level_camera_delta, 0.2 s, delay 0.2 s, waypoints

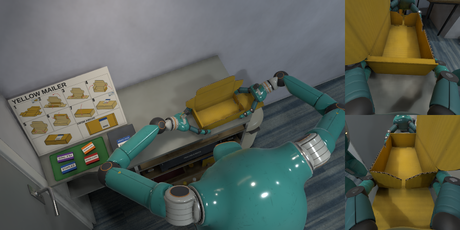R 244 1457 831, -86 34 -38, -42 -5 90, 104, tips 0 -59 147, 12 63 147, -12 62 147. L 77 1454 758, 80 47 36, 41 0 -91, 118, tips 0 67 146, 12 -71 146, -12 -65 147. Base. Camera 2332, -3 88 47, 100 4 0

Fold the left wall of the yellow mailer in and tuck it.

R500499500500500501486t500528500i500477502m500478502 L500500500500500500494t500494500i500501501m500501500 B499500500
